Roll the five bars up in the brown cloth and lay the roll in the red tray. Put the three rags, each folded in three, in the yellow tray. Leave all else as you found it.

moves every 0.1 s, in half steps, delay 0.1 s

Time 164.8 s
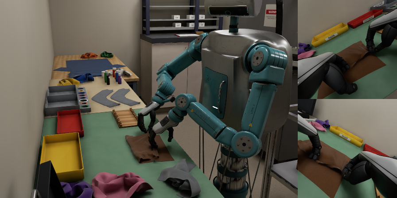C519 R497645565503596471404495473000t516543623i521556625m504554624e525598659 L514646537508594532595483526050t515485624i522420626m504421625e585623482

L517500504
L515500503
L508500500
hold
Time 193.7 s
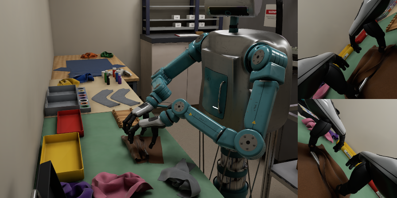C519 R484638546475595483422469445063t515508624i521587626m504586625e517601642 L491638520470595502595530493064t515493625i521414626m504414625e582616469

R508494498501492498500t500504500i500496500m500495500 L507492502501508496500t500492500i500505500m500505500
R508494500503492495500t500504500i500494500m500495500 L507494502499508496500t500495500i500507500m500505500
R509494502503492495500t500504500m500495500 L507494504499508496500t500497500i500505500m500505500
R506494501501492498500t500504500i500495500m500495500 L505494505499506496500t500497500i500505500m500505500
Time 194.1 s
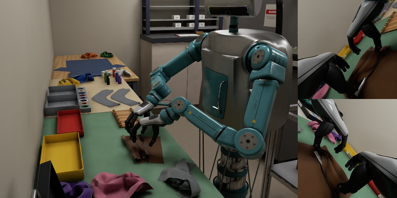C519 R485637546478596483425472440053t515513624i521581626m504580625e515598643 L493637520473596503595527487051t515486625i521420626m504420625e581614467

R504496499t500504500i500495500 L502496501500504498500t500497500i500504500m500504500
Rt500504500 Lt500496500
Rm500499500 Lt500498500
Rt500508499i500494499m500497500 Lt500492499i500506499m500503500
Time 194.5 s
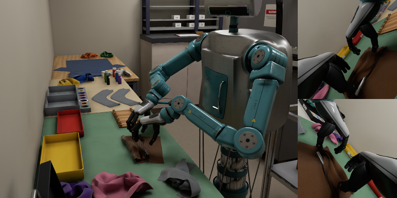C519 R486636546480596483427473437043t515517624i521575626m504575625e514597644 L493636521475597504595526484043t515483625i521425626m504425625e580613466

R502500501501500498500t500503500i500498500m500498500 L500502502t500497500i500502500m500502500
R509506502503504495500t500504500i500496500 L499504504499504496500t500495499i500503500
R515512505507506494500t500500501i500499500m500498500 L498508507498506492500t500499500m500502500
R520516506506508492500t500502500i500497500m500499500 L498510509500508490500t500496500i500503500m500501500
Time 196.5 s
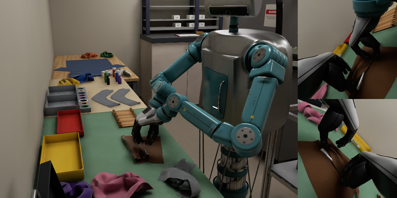C519 R494644544500600500406500465020t515530624i521565626m504564625e515604626 L495636518486599503596514476030t515476624i521430625m504431625e576609462

R500514500t500498500 L500490500
R500510500t499496501m500501501 L500494500
hold
hold
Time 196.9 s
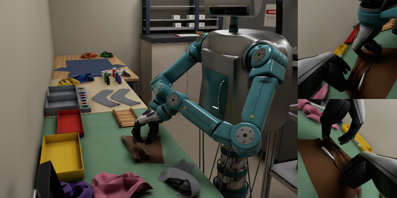C519 R494646544500600500406500465018t515530624i521563625m504563625e516604626 L495634518486599503596514476030t515476624i521430625m504431625e576608461

hold
R498504500t500501500i500499500
Rt500505499i500497499m500499500
Rt500501500i500499500m500501501
Rm500501501
Rt500499500
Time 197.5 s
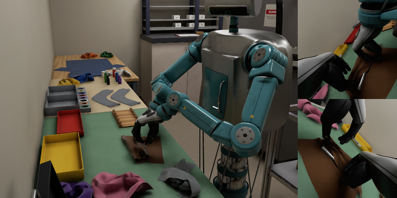C519 R494646544500600500406500465014t515532624i521561625m504561624e516604626 L495634518486599503596514476030t515476624i521430625m504431625e576608461

hold
Rt500502500i500497500m500499501
Rt500504500i500495500m500497501
Ri500495500m500496500
Rt500504500i500495500m500495500
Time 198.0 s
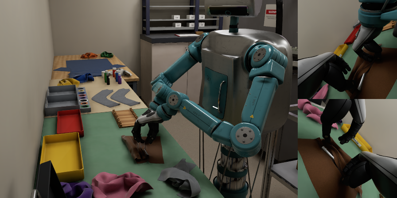C519 R494646544500600500406500465011t515533624i521559625m504559625e516604626 L495634518486599503596514476030t515476624i521430625m504431625e576608461

Rt500504500i500495500m500495500
Rt500504500i500494500m500496500
Rt500504500i500494499m500495500
Rt500504500i500494499m500495500
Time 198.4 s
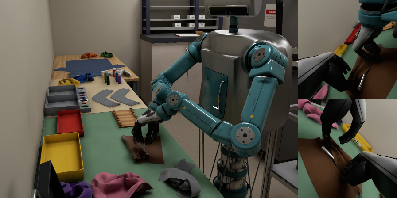C519 R494647544500600500406500465001t515538624i521553626m504553625e516605626 L495634518486599503596514476030t515476624i521430625m504431625e576608461

Rt500504500i500495499m500495500
Rt500506500m500496500
Rt500507500
Rt500508499
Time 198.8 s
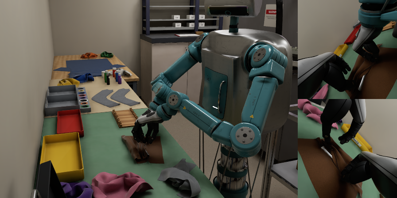C519 R494647544500600500406500465000t515538625i522550626m504549626e516605626 L495634518486599503596514476030t515476624i521430625m504431625e576608461

Rt501506498m500497499
Rt501511496i499493498m500495498
Rt502516494i498490496m501494497
Rt502516494i498489496m501495497
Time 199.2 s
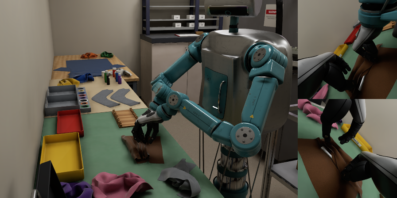C519 R494647544500600500406500465000t515541625i522550626m504547626e516605626 L495634518486599503596514476030t515476624i521430625m504431625e576608461

hold
hold
hold
hold
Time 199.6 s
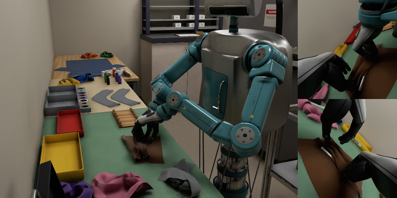C519 R494647544500600500406500465000t514543625i521550625m505547626e516605626 L495634518486599503596514476030t515476624i521430625m504431625e576608461

R498492499 L498494499
R496482499 L497490497
R496476499e487486499 L499488496
R496476499 L499488496
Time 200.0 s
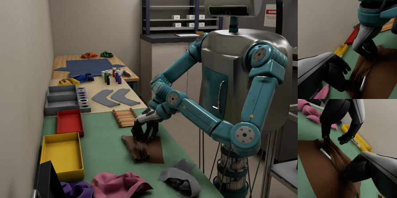C519 R493644543500600500406500465000t514543625i521550625m505547626e516604626 L494633518486599503596514476030t515476624i521430625m504431625e575608461

R494478499 L499488496
R495478497 L497490497
R495476497 L497490497
R496478499 L498490499
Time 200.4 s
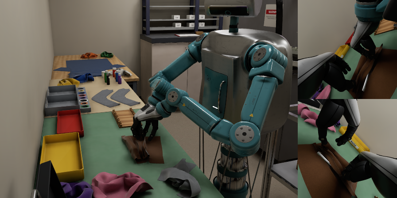C519 R492639543500600500406500465000t514543625i521550625m505547626e514602625 L494631517486599503596514476030t515476624i521430625m504431625e574607461

L500492498
R498496500
hold
hold
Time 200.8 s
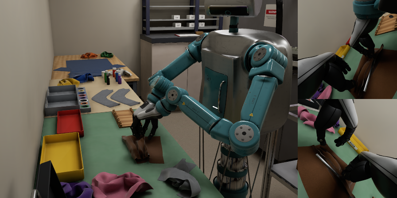C519 R492637543500600500406500465000t514543625i521550625m505547626e513601624 L494629517486599503596514476030t515476624i521430625m504431625e574606460

hold
hold
hold
hold
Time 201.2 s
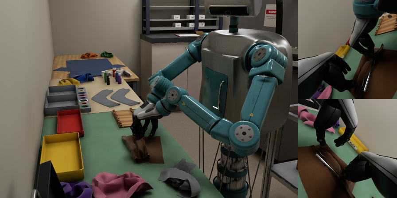C519 R491637543500600500406500465000t514543625i521550625m505547626e513601624 L494629517486599503596514476030t515476624i521430625m504431625e574606460

hold
R498490499497500505500 L500494498
R493480498496500509500 L500488498
R491478498496500511500 L497486497
R491478498496500511500 L497486497
